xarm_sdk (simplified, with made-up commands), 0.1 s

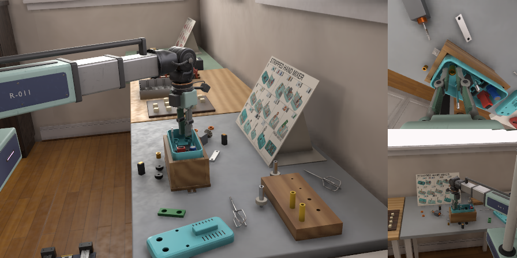R 609 351 116, 0 0 -100, 58 -81 0, 15. Base. Camera 493 -791 562, 12 93 -36, 99 -14 -5
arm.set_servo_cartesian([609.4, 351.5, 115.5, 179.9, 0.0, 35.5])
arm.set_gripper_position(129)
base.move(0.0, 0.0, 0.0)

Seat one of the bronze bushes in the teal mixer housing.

arm.set_servo_cartesian([609.4, 351.5, 108.5, 179.9, -0.1, 35.5])
arm.set_gripper_position(69)
base.move(0.0, -0.3, 0.0)
